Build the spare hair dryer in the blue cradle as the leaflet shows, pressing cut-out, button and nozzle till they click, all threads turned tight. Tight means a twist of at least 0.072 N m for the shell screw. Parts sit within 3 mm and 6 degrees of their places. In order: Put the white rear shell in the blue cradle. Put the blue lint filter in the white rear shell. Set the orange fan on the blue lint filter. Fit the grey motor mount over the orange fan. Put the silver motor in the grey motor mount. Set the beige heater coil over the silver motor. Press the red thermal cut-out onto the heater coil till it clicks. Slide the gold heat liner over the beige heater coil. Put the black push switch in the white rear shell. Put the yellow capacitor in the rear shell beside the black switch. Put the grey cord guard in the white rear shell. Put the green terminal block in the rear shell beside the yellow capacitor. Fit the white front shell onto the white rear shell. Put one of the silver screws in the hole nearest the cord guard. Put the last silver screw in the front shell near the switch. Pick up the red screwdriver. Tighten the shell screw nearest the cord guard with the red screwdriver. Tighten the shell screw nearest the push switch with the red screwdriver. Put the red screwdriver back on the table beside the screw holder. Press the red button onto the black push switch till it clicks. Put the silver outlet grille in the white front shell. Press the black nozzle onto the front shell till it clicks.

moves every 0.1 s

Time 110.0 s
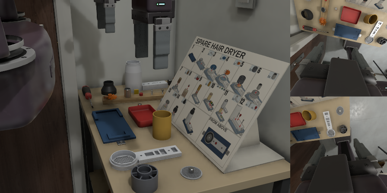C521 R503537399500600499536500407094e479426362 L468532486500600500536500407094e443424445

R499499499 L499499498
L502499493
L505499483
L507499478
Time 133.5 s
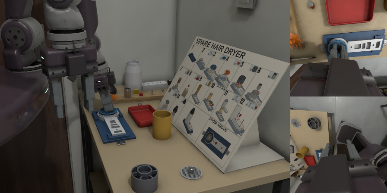C521 R464560385499600500415499447052e413455385 L470598481521598502506501400014e444474479

L500504500
L499505500
L499503500
hold
hold
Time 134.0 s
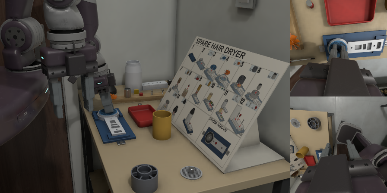C521 R464560385500600500415499447052e413455385 L470600481521598502506501400014e445475479

Re500501500 L499508500e511506500
L499513500
L499510500
hold
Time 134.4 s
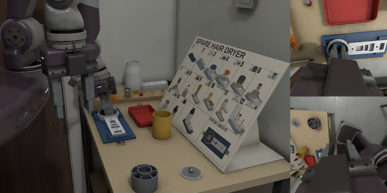C521 R464560385499600500415499447052e413455385 L470603481521598502506501400014e449477479

hold
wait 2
L499501500
L499500500500500500511
hold
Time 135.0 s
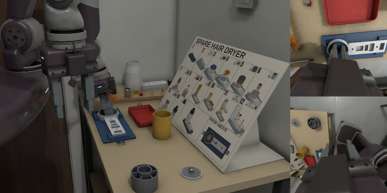C521 R464560385499600500415499447052e413456385 L470603481521598502506501400025e448477479

hold
hold
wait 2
L499488500
L499476502
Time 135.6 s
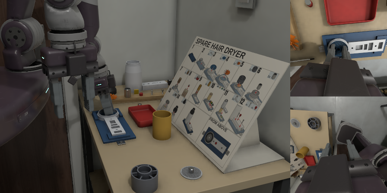C521 R464560385499600500415499447052e413456385 L470599481521598502506501400025e447476479

L498467510500500502500
L497464521500500504500
L496473535500500506500
L495485547499499507503
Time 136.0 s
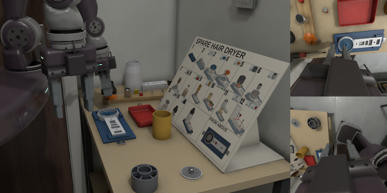C521 R463560385499600500415499447052e413456385 L468587492515599501506500400025e434466484

L495490553499499508500
L494492554500500508500
L493496552501500508500
L494501547501499508500
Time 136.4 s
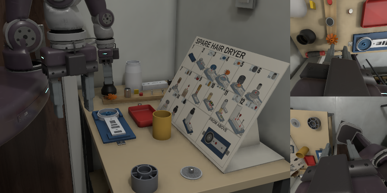C521 R464560385500600500415499447052e413455385 L466584515504600499506499400028e433466495

L496511530501499505500
L498520512
L499516502501500501500
L500506500
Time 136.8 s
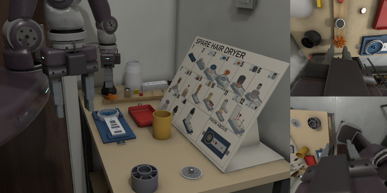C521 R464560386499600500415499447052e413456385 L465590520500600499507499400028e439471502

hold
L499500500
hold
hold
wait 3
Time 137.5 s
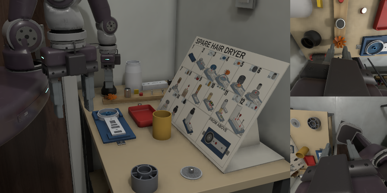C521 R464560386499600500415499447052e413456385 L465591520500600500507500400028e439471502

L500509498
L501519497
L501521497
L500517498
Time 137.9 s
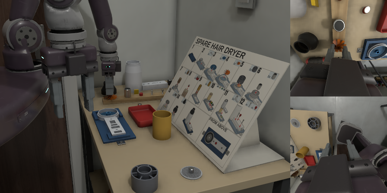C521 R464560386499600500415499447052e413455385 L465598519500600500507500400028e444475504

L499510499501500499500
hold
hold
hold
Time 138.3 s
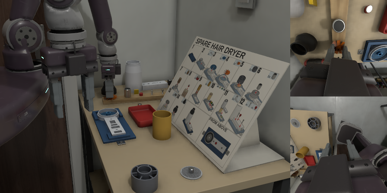C521 R464560386499600500415499447052e413455385 L465600519500600500507500400028e445477505

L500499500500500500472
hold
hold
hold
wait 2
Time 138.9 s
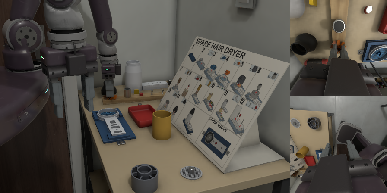C521 R464560386499600500415499447052e413456385 L465600519500600500507500400014e445477505

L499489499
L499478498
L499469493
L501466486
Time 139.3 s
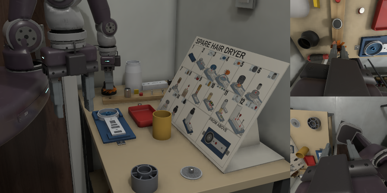C521 R464560386499600500415499447052e413455385 L465590517501600501507501400014e440471501

L502476472
L502489458
L503496452
L503498451
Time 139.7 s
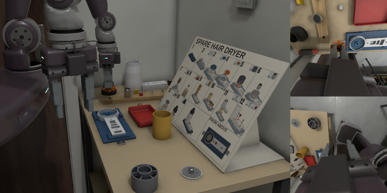C521 R464560385499600500415499447052e413456385 L467585500500600502507502400014e436466490

L503500451
L503503453
L502512465
L501521478
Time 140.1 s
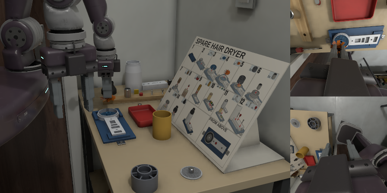C521 R464560385500600500415499447052e413455385 L469588482500600501507501400014e438467481

L500521490499500500500
L500516497
L500510499
L499505500
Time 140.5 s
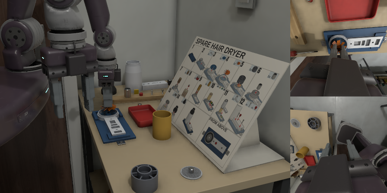C521 R464560385499600500415499447052e413455385 L469595481500600501507501400014e445472479

hold
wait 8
L500500500
hold
hold
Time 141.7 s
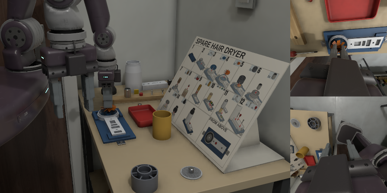C521 R464560385499600500415499447052e413456385 L469595481500600501507501400014e446472479

hold
L499501500
L499504500
L500506500
L500506500
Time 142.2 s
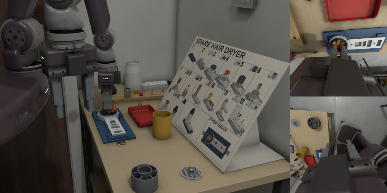C521 R464560385499600500415499447052e413456385 L469597481500600501507501400014e447473479

L500506500
L499506500
hold
L499503500
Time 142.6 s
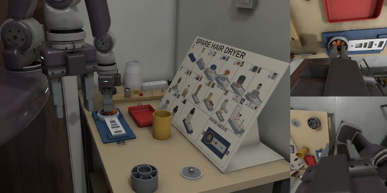C521 R464560385500600500415499447052e413455385 L469599481500600501507501400014e448475479

hold
hold
hold
L499501500
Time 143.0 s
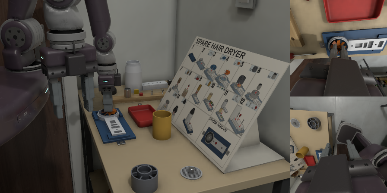C521 R464560385500600500415499447052e413455385 L469599481500600501507501400014e448475479

L500500500500500500510
hold
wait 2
L499499500
hold
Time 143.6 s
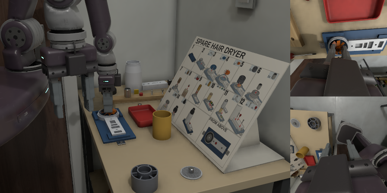C521 R464560385499600500415499447052e413456385 L469599481500600501507501400024e448475479

hold
R512507501500498500503 L499488500
R525516502500497500510 L499476501
R535523503500496500500 L496467506
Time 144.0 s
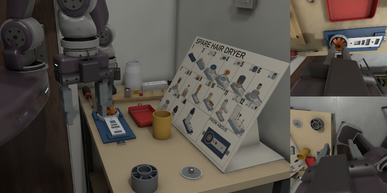C521 R471564386499600500417499444062e421457385 L469592481501600501507501400024e444471479

R542527504500495499508 L491462514
R545529504500494499500 L484465524
R545529504500494499507 L478472533
R543531504500494499500 L477476538500500501500
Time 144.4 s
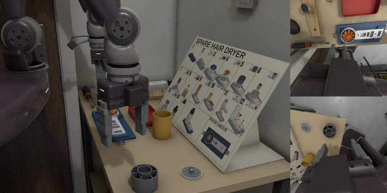C521 R491577388498600500422498438077e445465386 L462578493501600500507500400024e427462483

R538532504500495498500 L479477540
R523531502500497498500 L486476541
R508526501 L494474542
R501516500 L504474542
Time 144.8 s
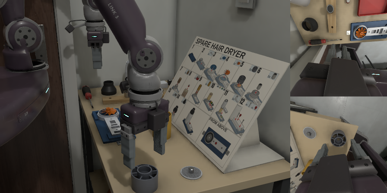C521 R499590389499600500424499435077e459475387 L457567511501600500507499400024e417458486

R500507500 L514475540
L523476538
R499500500 L527478535
L527484532
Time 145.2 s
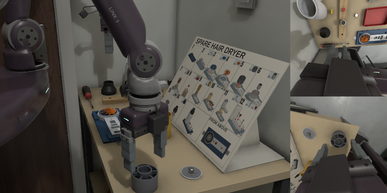C521 R499591389500600500424500435077e460476387 L466558525500600500507500400024e422459491

L523491527
L514502517
L506512508
R499499499 L502510502
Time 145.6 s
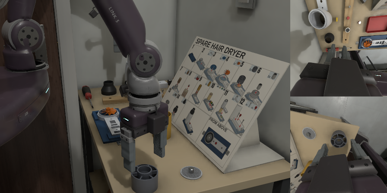C521 R499591389500600500424500435077e460476387 L473559533500600500507500400024e428462497

L500503500
hold
hold
R499507500500501500500
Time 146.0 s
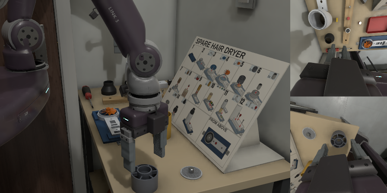C521 R499591389500600500424500435077e460476387 L473560534500600500507500400024e429462498

R499515500500503500500
R499518500
R499517499
R498516499
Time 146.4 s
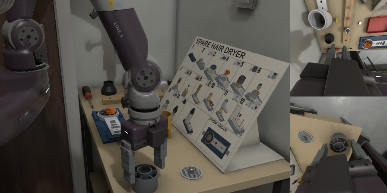C521 R499599389499600499423499437077e464481387 L473560534500600500507500400024e429462498

R499513500
R499507500
hold
R499500499
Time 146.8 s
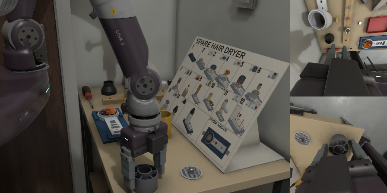C521 R499602389500600500423499437077e466483387 L473560534500600500507500400024e429462498

R499499499500500500460
R499499500500500500460
R499499500500500500460
R499499499500500500490
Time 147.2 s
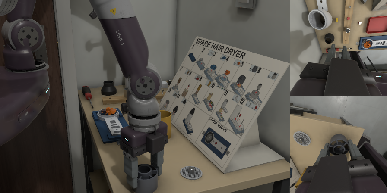C521 R499602389500600499423499437060e466483387 L473560534500600500507500400024e429462498

R500499499501500500490
R500499500501500499490
R499500500
hold
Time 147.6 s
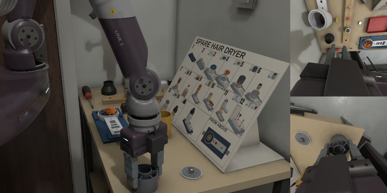C521 R499602389500600500423500437060e466483387 L473560534500600500507500400024e429462498

hold
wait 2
R499486499
R498472502500499500500
R494468515500496501500
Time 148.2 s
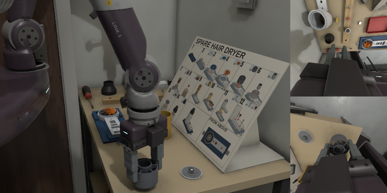C521 R499596389501600500423501436060e463479387 L473560534500600500507500400024e429462498

R489471531500493501500
R485481542500491500500
R483491548500490500500
R482495550501490501500
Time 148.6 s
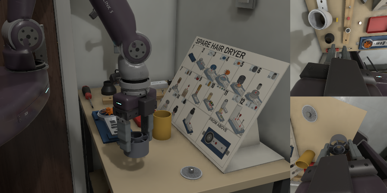C521 R493588406500600499432499427060e455473397 L473560534500600500507500400024e429462498

R482496551501489501500
R481496551501489500500
R481496551501489500500
R481495551501489501500
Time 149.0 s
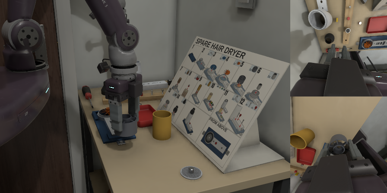C521 R486586428501600499444499417060e449473408 L473560534500600500507500400024e429462498

R481495550502489501500
R482496550502489500500
R482496550501489500500
R481496551501489500500
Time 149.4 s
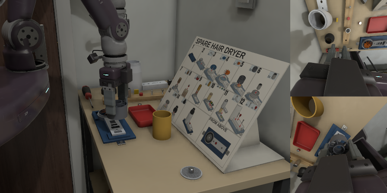C521 R478584450500600499459499409060e445475419 L473560534500600500507500400024e429462498

R481495551501489500500
R481495550501489501500
R482498548501490501500
R485509539501491500500
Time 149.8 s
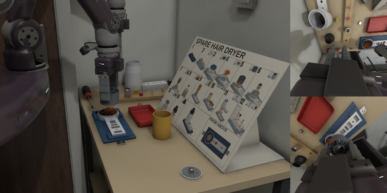C521 R471583471500600499474499403060e441479430 L473560534500600500507500400024e429462498

R489518528501493500500
R494520515
R498517505
R499511500
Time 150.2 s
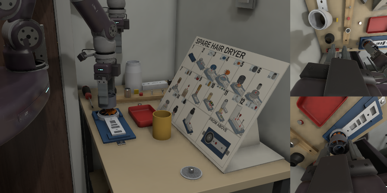C521 R468591479500600499480499402060e441486437 L473560534500600500507500400024e429462497

R499505499
hold
hold
hold
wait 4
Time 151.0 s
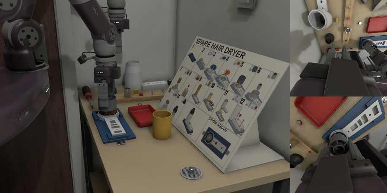C521 R468592479500600500480500402060e441487437 L473560534500600500507500400024e429462498

R500503499500501500500
R500506498500503499500
R500507498
R499507499
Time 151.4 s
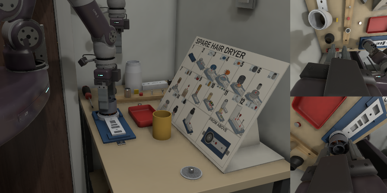C521 R468594479500600499477499403060e442488438 L473560534500600500507500400024e429462498

R499506499
R499505499
hold
hold
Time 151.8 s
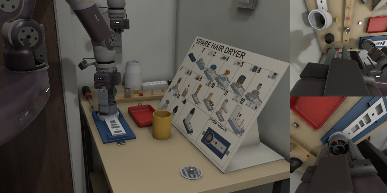C521 R468597479500600499477499403060e442489439 L473560534500600500507500400024e429462498

hold
R500504499
R500508499
R499506499
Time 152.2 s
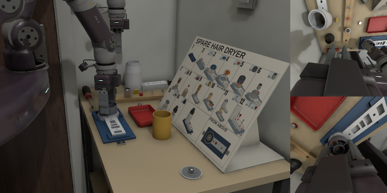C521 R468599479500600499477499403060e443490439 L473560534500600500507500400024e429462498

hold
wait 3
R499501499
R499500499501500500511
hold
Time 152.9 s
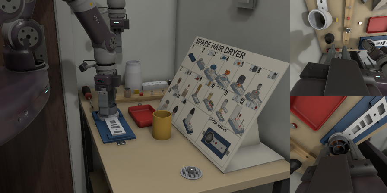C521 R468599479500600500477500403071e443491439 L473560534500600500507500400024e429462498

hold
hold
hold
hold
R499489499 L503509495500500500504
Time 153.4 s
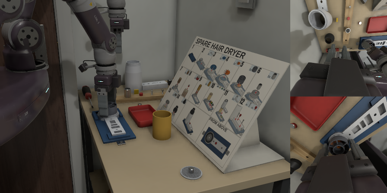C521 R468598479500600500477500403071e443490439 L473560534500600500507500400024e429462498

R499478499 L507521490500500500510
R500470500 L511531486
R500466497 L514537484500500500506
R500465485 L515539483
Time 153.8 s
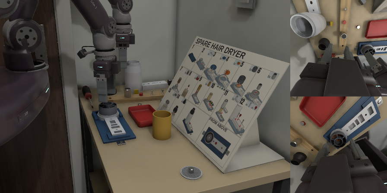C521 R468587479501600500477501403071e440483435 L478573529499600500507500400040e437467500

R500466471 L513538483
R500473459 L508531488
R501480452499500500500 L504522494
R501484449 L501512498
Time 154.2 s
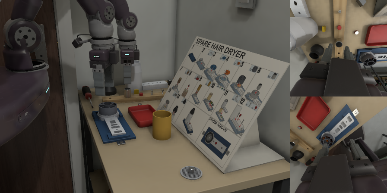C521 R469574460501600501478501403071e437471422 L483588524499600500507500400040e447474502

R501485449 L499505499
R501485449 L499501499
R500485448
R501485448
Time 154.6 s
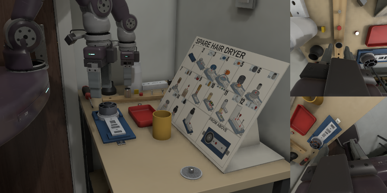C521 R469568438500600501478501403071e432463407 L483589524500600500507500400040e447475503

R501485449
R501485449
R501485449
R501485449
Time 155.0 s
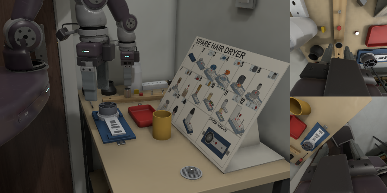C521 R470562417500600501478501403071e425459394 L483589524500600500507500400040e447475503

R501485448
R501485448
R501487449
R501491453
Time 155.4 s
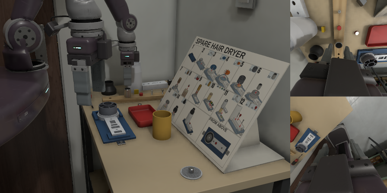C521 R471556395500600501478501403071e417456386 L483589524500600500507500400040e447475503

R500497460e498497495
R500507474498500500500e506499497
R500514487e511501499
R500511495e508502500
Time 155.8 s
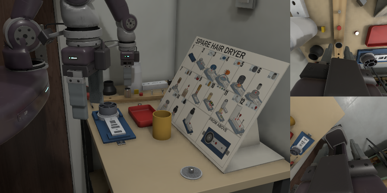C521 R471559386500600500478500403071e419456385 L483589524500600500507500400040e448475503

Re503501500
hold
hold
hold
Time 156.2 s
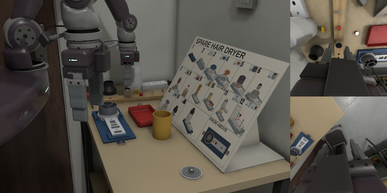C521 R471559386500600500478500403071e419456385 L483589524500600500507500400040e448475503

L498509499
L498518499
L499520499500500499500
L499518499
